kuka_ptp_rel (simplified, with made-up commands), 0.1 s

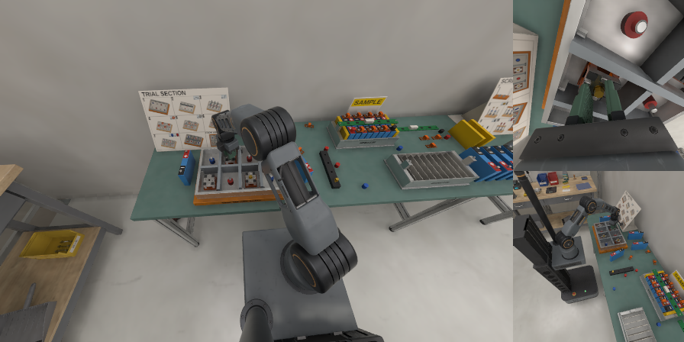R joints -26 47 79 0 55 79, 547 240 93, -2 -1 -100, -79 -61 2, 22. Torso joints 522. Base. Head -5 56. Camera 11 160 718, 56 -5 -83, -9 -100 0

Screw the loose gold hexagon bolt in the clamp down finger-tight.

PTP_REL {A1 0.00, A2 0.21, A3 -0.40, A4 -0.09, A5 0.46, A6 -11.80}
